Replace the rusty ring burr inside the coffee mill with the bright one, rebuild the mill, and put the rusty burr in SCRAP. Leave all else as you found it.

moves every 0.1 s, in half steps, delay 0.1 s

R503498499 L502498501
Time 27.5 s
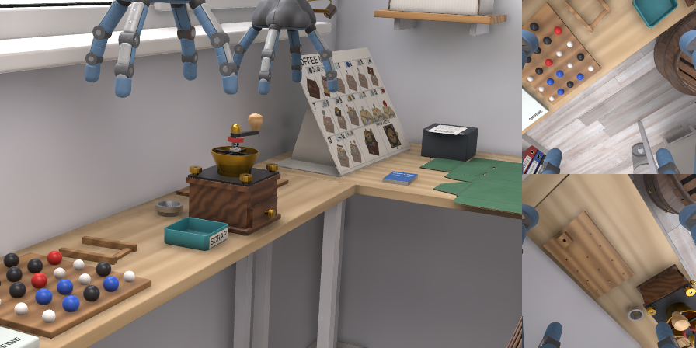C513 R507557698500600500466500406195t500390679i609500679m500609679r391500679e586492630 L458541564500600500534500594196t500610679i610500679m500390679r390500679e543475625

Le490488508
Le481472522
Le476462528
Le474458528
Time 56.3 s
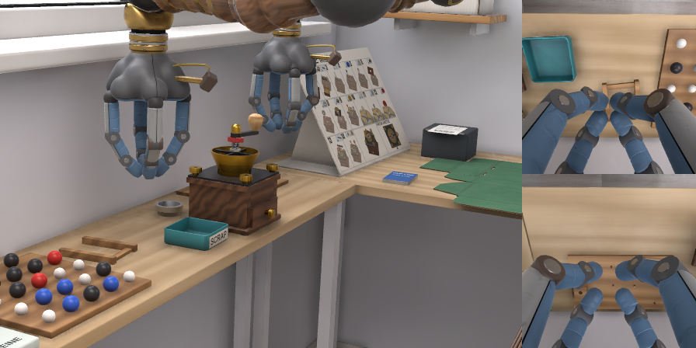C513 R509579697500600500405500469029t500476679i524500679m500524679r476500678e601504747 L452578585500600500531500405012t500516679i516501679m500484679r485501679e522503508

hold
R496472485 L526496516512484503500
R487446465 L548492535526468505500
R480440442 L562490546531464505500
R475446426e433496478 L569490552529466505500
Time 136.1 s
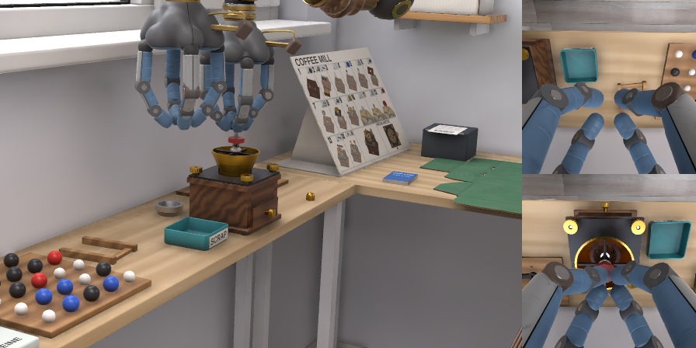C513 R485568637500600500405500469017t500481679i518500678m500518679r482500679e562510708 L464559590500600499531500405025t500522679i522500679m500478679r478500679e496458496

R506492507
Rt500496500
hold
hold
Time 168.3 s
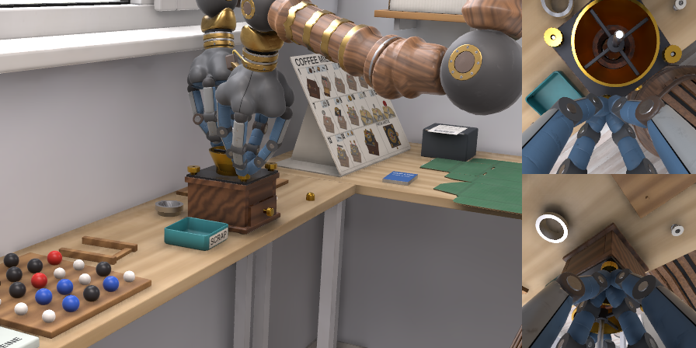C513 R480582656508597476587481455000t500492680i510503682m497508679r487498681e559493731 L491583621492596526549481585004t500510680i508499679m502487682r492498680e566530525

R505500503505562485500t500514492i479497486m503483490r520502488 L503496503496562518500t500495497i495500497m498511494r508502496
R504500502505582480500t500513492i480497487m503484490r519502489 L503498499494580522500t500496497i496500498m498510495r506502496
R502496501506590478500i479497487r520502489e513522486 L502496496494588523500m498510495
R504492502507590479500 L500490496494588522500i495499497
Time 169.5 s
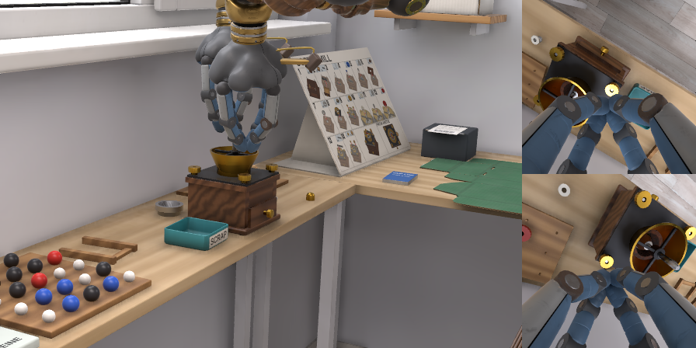C513 R480572659497597477421484441000t500491680i512502681m498509679r486498681e575510723 L491572618502597522561516422006t500512680i510499679m501486681r491499680e516493502

Ri492497495m503496497
Rt500505497r507501496 L502498501501500498500m498508495
Rm502496497 Lt500496497i496499497
Ri492496495 L502500501
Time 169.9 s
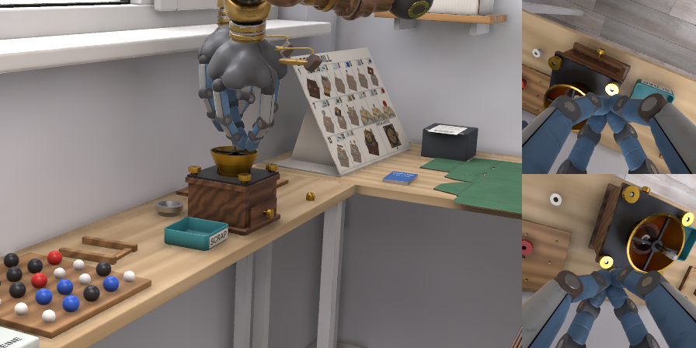C513 R480572659497597477420484442000t500491680i512502681m498509678r486499680e575510723 L491572618503597523560517422006t500512680i509499679m500486681r491499680e515493502

R502502501500520496500r506501496 L502502501499520506500r506502497
R501506498499560484500 L504508502502560519500
R500514496498590475500m502496498 L503514503503590526500
R501524494498600471500t500504497e495522454 L502522505504598530500m499508496e440434512
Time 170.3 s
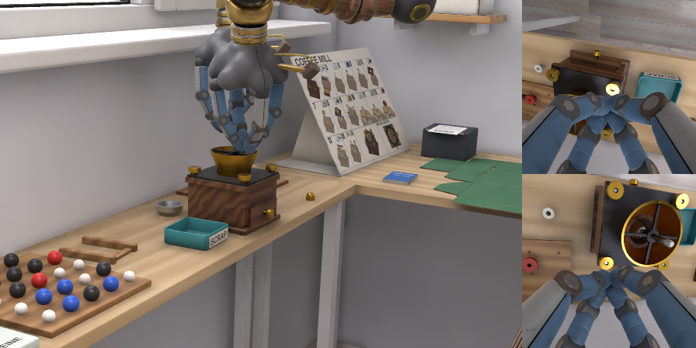C513 R480574658499597477402494479000t500491679i512501681m498509678r486499680e576514717 L491574618501597523522523405007t500512679i510499678m500486680r491499680e509485502

R499530493499600469500r506501497e491516458 L501528507502600534500
R498530495500600467500e489512457 L501530507501600536500i497500499
R501528494502600468500i493497496e490510460 L501526507499598535500r506501497
R503520495505598471500m501496498e493510464 L504518506498598532500
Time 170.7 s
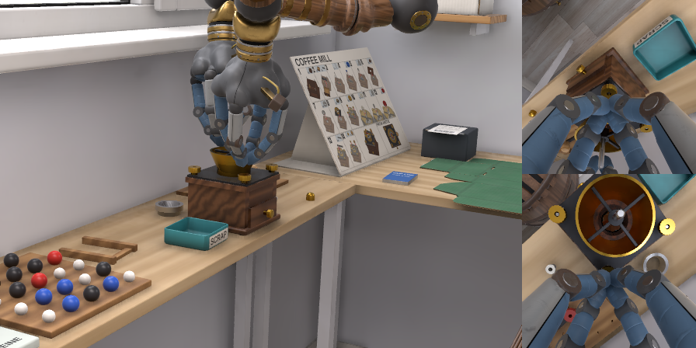C513 R480581657506597475417519553000t500491679i512501680m498509678r486499680e575517707 L490581620494596526444518419007t500512679i510499678m500486680r491499680e496471507

R502512496506598472500e497510468 L505512504495596531500i497499498
R503504499507598475500e500510471 L503504503494596528500r505501497
R502500501506596477500 L502500501492596527500m499507496
R502498501506596477500 L502498501492596527500t500496497
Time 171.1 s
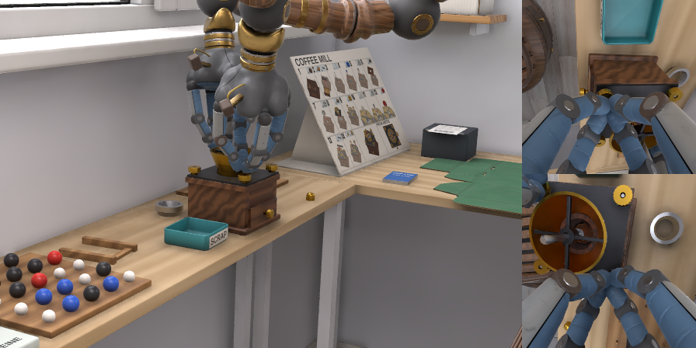C513 R480583656508596475481526595000t500491679i512501680m498509678r486499680e575520700 L490583620492596527402497480007t500512679i510499678m500486680r491499679e483453519

R504502502508590477500 L504500502494588523500r505500497
R504514502506556487500i493498496 L502512501495554515500e481472542
R502522501501512498500 L503522499498510504500t500496498e507528494
R503518497498460510500t500504498m502497498e492492516 L501518498503460488500t500499500i501499501m500502500r500500499e530566454
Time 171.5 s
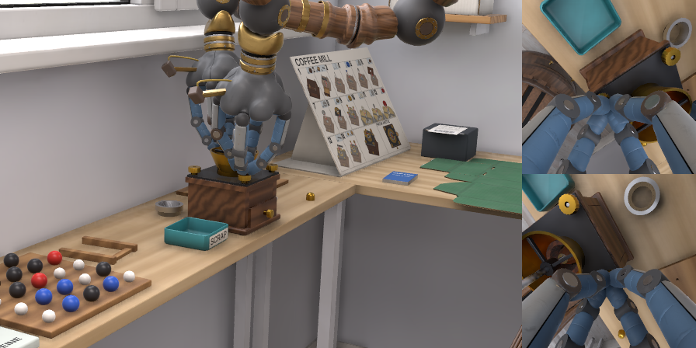C513 R479585656507597475520523595000t500490679i512501680m498509678r486499680e576522696 L491584621492596527402487518005t500513679i510501678m500489678r490501680e478446527

R506516496495420520500t500504497i495499497m502497498e491488524 L498516499506420477500i501499501m500499501r500499500
R503512497494402523500i493499498r505501497e490490526 L500514500508404473500r501499499
R503512497491400524500e490488526 L501514503508400473500m501499501r501499499
R503510499491400524500t500504498i495499497e489486528 L503514503506400472500m501499501
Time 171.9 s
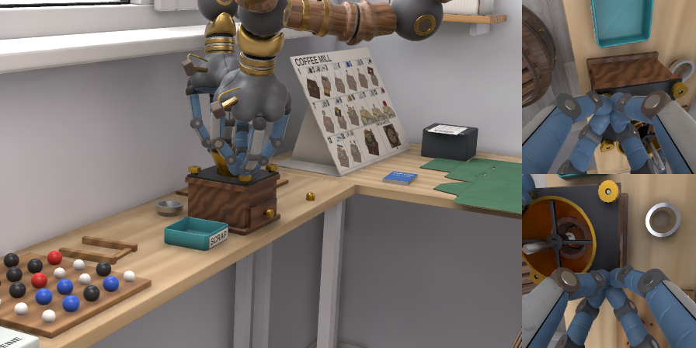C513 R480585656507597475449525582000t500490679i511501680m497508676r485498679e575520702 L490585620492596527414507449006t500514680i508502677m499489678r488501680e490465511

R503510499493400525500i495499498e487484527 L503512503506400472500i503498502m501499501
R503510499493400525500t500504498e487484527 L505512504508400473500t500502498i508498502r498499499
R501510498493400525500t500504497m502500500r505503498e485482528 L505512504508400473500t500501498i508498502m501501500
R501510498491400524500e485482528 L506512505509400471500t500501499m501502500
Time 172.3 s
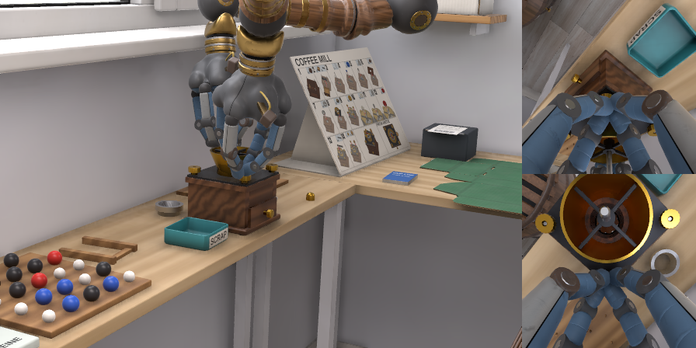C513 R480585657507597476406515531000t500489679i512500681m498506676r486495679e573516708 L490585620492596526465522409008t500516679i508502675m499489679r487501679e508486503

R501510498491400524500e487480527 L505510504509400471500t500497498i503497501m501502497r505499497
R502510496490400526500r504504498e487480527 L506508505508400473500t500494497i500497500m501504496r509499495
R502510496490400526500m501500500e487478527 L505508504508400473500m499505496
R503510495491400524500r503505499e486478526 L502508505508400473500t500494498i498498500r507499497
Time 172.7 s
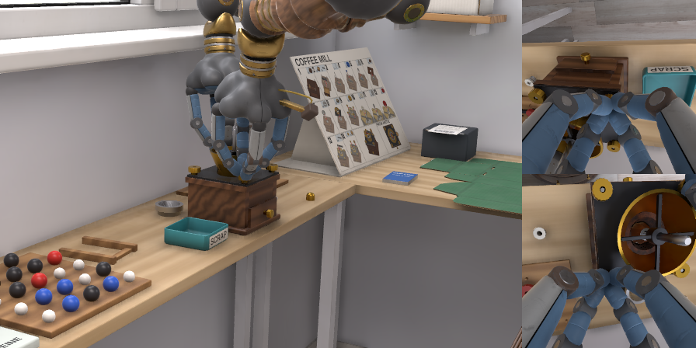C513 R479585657507597476414494449000t500489678i512500681m498507676r486495678e570511715 L490585620492596527549528418006t500515678i509502675m501489677r489499677e529504503

R504510495491400524500t500506497i491499496m501498499r506505498e484478526 L503508508507400470500
R504510495491402524500t500511495i484499491m502490495r514504494e485476524 L505508509507400470500
R503512495491406524500t500515493i477499487m502484491r520504490e486476520 L505508509508404473500t500494497i496498499m499508496r507501496e572554544
R503512495490412522500t500515493i477499487r520503489e485480517 L505508509507412475500t500493497i495499498m499509495r509502496e562544542
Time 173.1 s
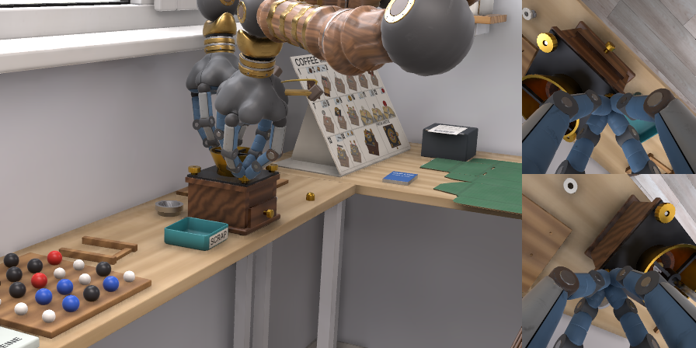C513 R480585657507597476471479407000t500491678i511501681m498507677r487497679e567506721 L490585619492596526595515474007t500514678i509501676m501488678r489498678e547518510

R501512494491416520500m502484491r521503489e486482516 L505510509508418477500t500492497i494499498m499511495r510502495
R502512492492414523500t500515492i476498486e486480516 L504510511509414476500t500492496i493499496m499512493r512502494
R502512492491408524500m502483490r521502488 L504510511510408474500t500491496i492499496m499514493r513502494
R503514493491404524500 L503510512510406474500t500491495i491499495m499515492r514502493
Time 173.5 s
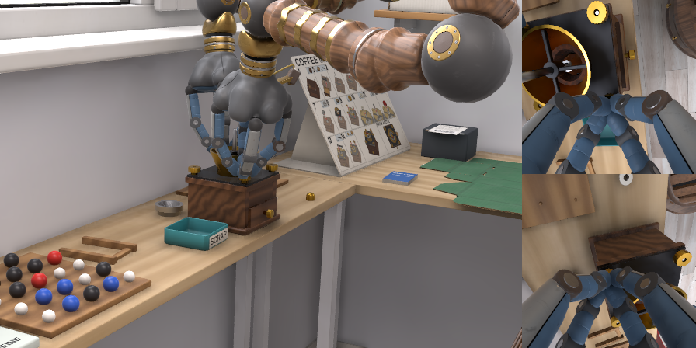C513 R480584657508597476539475411000t500491679i511502681m498507677r487498680e563500726 L490585619491596526592498539005t500513679i509501676m501488679r490497677e562527521

R504514491491404524500 L503508512511406472500t500490494i490499494m499516491r515502492
R502514490491406524500t500515492i476498486 L500508513511406472500i489499493m499517489r516502491
R502512490491406524500i476498486m502482490r522502487e485478513 L499506513510406474500t500489494i488500493m499518489r517503491
R504510491489412524500t500516491i475498486e485478513 L499504513508412477500i488500493r517502490
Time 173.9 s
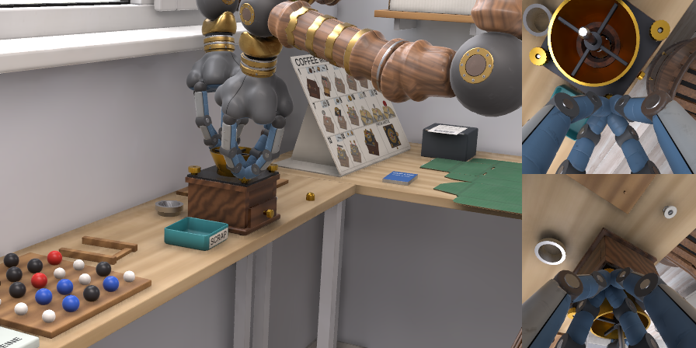C513 R479584657508597477590483460000t500491680i510503681m498507678r487497680e559495729 L491585619492596526543480588004t500512678i508500676m501488679r490498678e572532531

R504500491493444515500t500516491 L497494512507444485500r517502490e509504519
R504488491i476497486r522503487 L497482512e485496493
R503488493499514497500t500513493i478498487m502485491r520502489 L498480508502514505500t500490494e470490475
R504492495500538491500t500514492i475499486m502484490r521502488 L501486507501536512500e470488470
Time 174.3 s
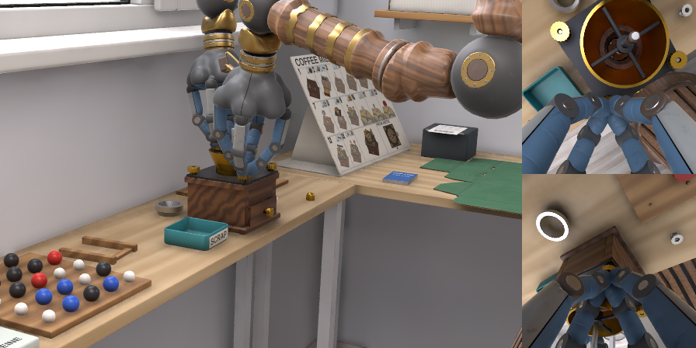C513 R479583657508597476593484466000t500492680i511501682m498507678r487498680e559493731 L490583620493596525537479591005t500511678i508499676m500487680r489499678e570532530

R508494493501546489500t500515491i474499485m502483489r522502487 L503492503500546513500t500492495i491501495m500517490r515502491
R505498498503552488500i477498484 L503494503500552515500t500499499i500501500m500508496r505501497
R504500502504570482500i476498484m502482489r523502487 L502498501495568520500t500500499i502500501m499505497r502501499
R504500502506586478500 L501498498494584523500i501499501
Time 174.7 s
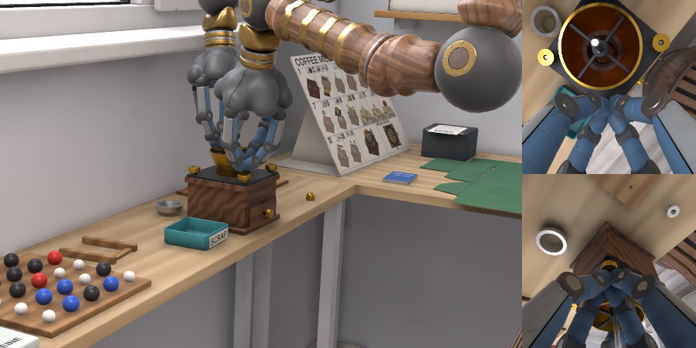C513 R480582656507597475570477432000t500492680i511502682m498507678r487498680e561497729 L490582621492596526571487569007t500513679i509500676m500487679r490500678e562528522

R501494503507590479500t500515491e515522487 L499494497494590523500
R503488503507590481500t500509495i486498492m502492495r513502493 L500486496494590522500i500499500
R504480506506590483500t500505497i491497495m503497498r508502496 L501478494494590517500r503499498
R506472505505590485500i491497495r507502496 L499472493493590515500
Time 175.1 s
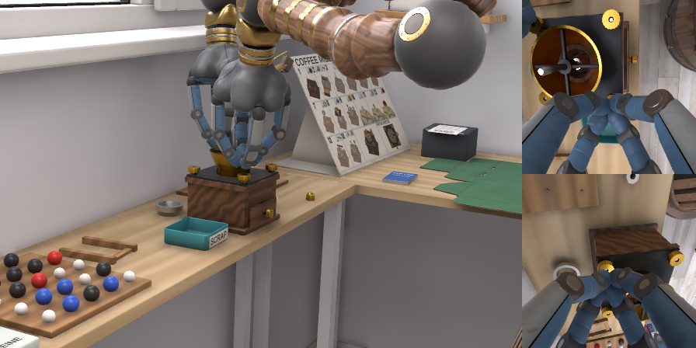C513 R480579657504597476497476403000t500491680i512502682m498508679r486498681e567503727 L490579620495597525600505498007t500514678i510500677m500487679r490500678e544518511

R506468507504592486500i491497494e528524491 L500468491494592513500
R505470509504594486500 L500470491496594514500
R506476507502596486500 L498476495498594514500
R505484504500590485500t500505497i491497495r508502496 L500482496500590515500
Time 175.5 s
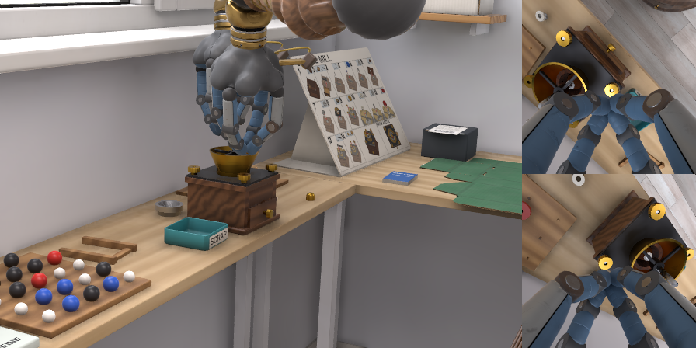C513 R480573659497597477430482431000t500491680i512501681m498508679r486498681e574510723 L490573618502597523572515432007t500514678i510500677m500487679r490500678e524502504

R503492503499558488500 L502490496500558509500
R502498501500520496500m502496497r507502496 L503496499501520503500
hold
Rt500505497
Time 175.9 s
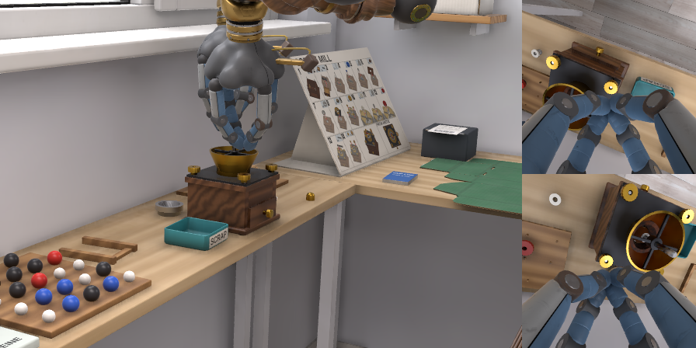C513 R480572659497597478419485444000t500491680i512501681m498509678r486498680e576512720 L490572618503597523558517421007t500514678i510500677m500487679r490500678e518496502

hold
Rr507502496
Ri492497495
Rm501496498
Rr506503496
Rt500504497
R504498500500506500500i492498496 L502500501499504502500
R503504499498540490500e498508486 L503504503501540512500
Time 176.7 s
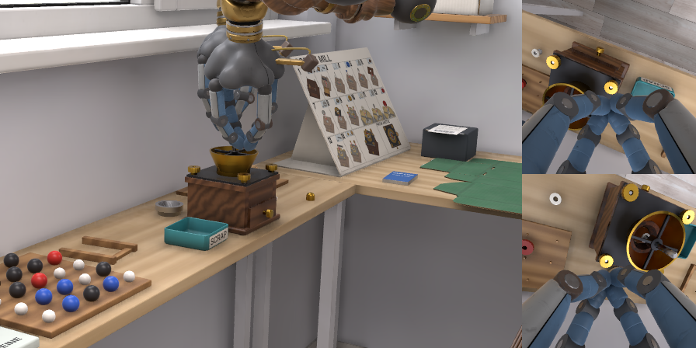C513 R480572659497597478418485445000t500491679i512501681m498508678r485499680e576513720 L490572618503597523558517420007t500514678i510500677m500487679r490500678e518496502

R501512498497582479500 L503510503504582524500
R500520496496600470500m502497498r506502497 L504520506504600530500
R500528491497600468500e490514456 L504526506503600532500
R500530491500600467500e487508461 L505530509502600534500
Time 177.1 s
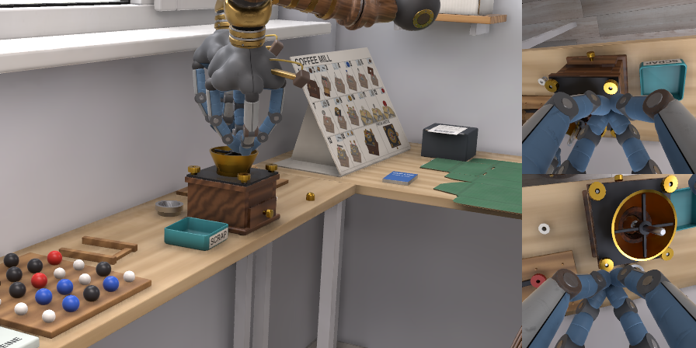C513 R480576658501597477400501502000t500491679i512501681m498509678r485499680e576517711 L490576619499597524498524403007t500514678i510500677m500487679r490500678e507484502

R500530496502600468500e487508461 L505528509501600536500
R500524496503598470500e490508465 L506522507497596534500
R502514496505596471500i493498496e493508468 L505514504496594531500
R503506499505596474500e497508472 L505506504495596529500
